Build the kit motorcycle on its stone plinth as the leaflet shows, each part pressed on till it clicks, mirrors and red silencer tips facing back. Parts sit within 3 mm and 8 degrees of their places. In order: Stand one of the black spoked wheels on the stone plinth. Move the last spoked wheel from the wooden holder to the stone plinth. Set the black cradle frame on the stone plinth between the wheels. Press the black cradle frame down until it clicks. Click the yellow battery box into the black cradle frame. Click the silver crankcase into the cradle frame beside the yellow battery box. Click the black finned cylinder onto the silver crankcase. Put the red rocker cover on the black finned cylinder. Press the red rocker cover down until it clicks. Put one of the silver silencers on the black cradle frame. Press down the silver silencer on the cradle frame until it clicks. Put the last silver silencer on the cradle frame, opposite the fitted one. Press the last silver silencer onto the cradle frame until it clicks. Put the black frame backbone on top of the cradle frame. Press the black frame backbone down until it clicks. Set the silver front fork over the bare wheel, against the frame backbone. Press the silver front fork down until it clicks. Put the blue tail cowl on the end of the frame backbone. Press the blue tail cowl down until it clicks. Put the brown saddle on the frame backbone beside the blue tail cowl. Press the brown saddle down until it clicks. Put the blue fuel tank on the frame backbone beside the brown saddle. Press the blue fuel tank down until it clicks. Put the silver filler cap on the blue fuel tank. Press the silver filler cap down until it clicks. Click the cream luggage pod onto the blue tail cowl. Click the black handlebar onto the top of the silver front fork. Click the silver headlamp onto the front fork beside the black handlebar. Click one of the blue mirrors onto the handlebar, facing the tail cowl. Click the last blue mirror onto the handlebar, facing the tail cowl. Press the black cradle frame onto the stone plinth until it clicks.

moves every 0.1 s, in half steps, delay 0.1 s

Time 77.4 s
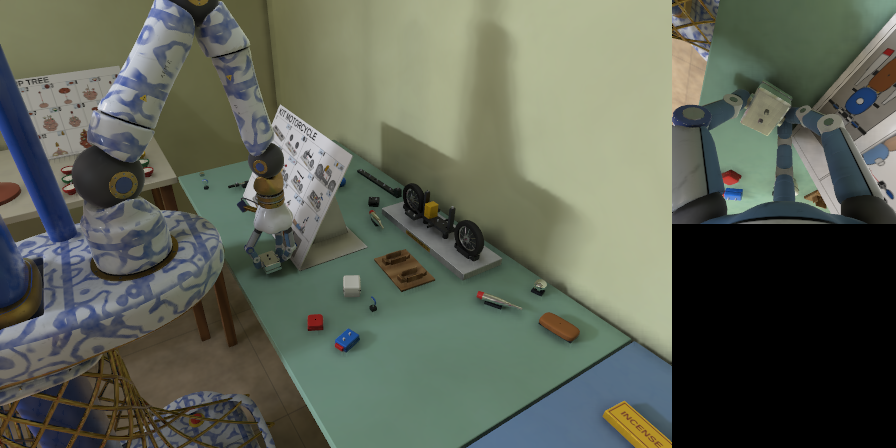C532 R460653466500600501587499550028t500450647i506505645m494505645e429513463

R558398508499498502500
R563388503i491489493m509491494
R564384499e461474471
R566382500497500501500
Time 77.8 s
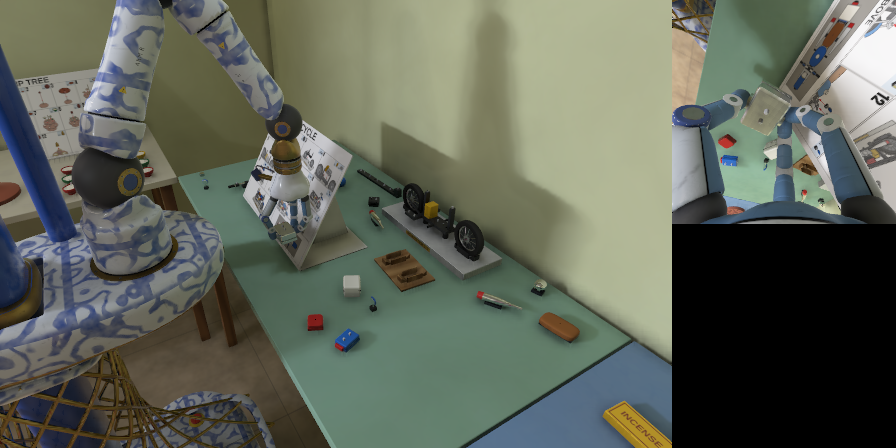C532 R472631467499600501586500550028t500450647i507505645m494504645e418506457

R572382503i491488493m508490494
R577384505
R577386505
R570394506499500502500
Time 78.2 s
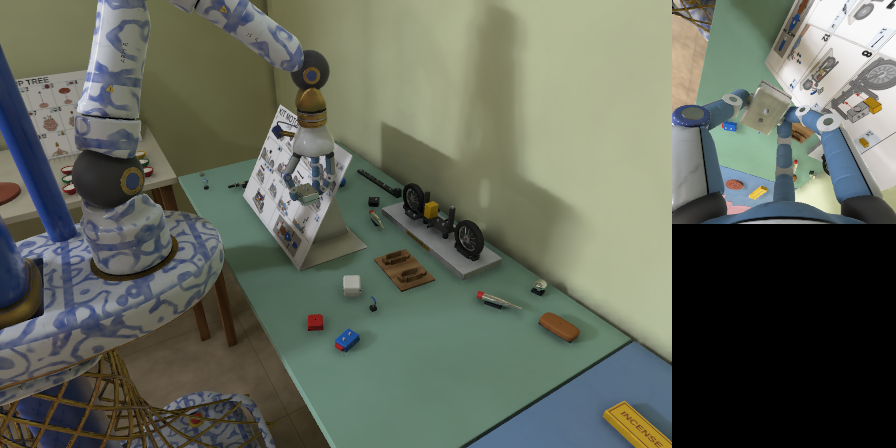C532 R486606468499600500586501550028t500449647i507504645m494504645e418505454

R562408505
R547434504
R530458503i492488492m507491494
R514480502
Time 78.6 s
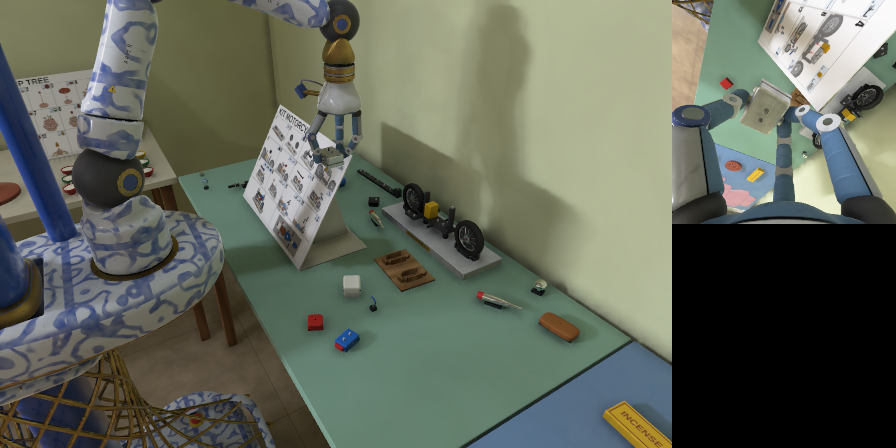C532 R498589469498600500586502551028t500449647i507504645m494504645e422506454

hold
hold
Ri493489494m506491495
hold
B505501500
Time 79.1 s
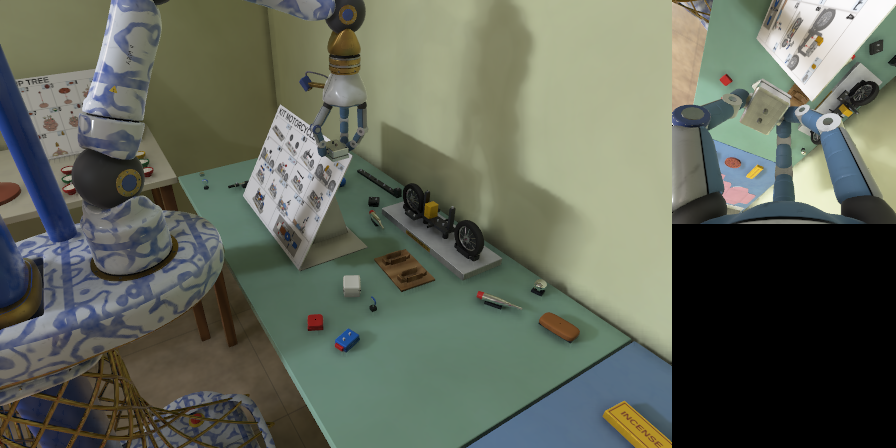C532 R499588469498600500586502551028t500449647i507504645m494503645e422506454

B513503500
B522506500
Ri494488493m505491495 B530508500
B536509500
